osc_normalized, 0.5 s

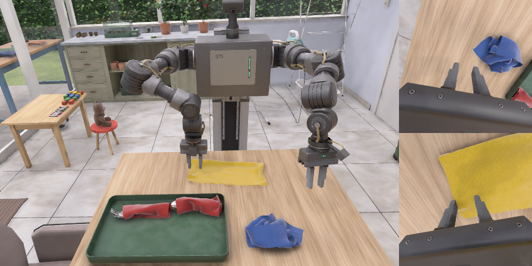R 443 -174 42, 0 0 -100, 5 100 0, 37. L 717 240 163, 18 0 -98, 25 -97 5, 28. Base. Camera 1459 -66 756, -88 -7 -48, -6 100 -4

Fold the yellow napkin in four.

[-0.016, -0.003, -0.161, 0.000, 0.000, 0.000, 0.33, 0.000, 0.000, 0.000, 0.000, 0.000, 0.000, 0.49, 0.000, 0.000, 0.000]
